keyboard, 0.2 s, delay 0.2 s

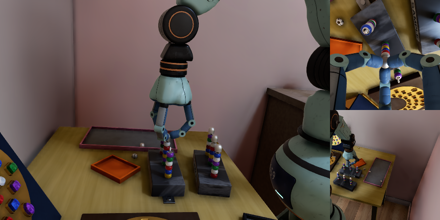R 25 227 526, 0 100 1, 62 0 -79, 9, tips 0 -13 132, 11 6 133, -11 6 133. Base. Camera 1150, 3 29 96, 100 -9 0

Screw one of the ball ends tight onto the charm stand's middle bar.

> a1 e24 x9
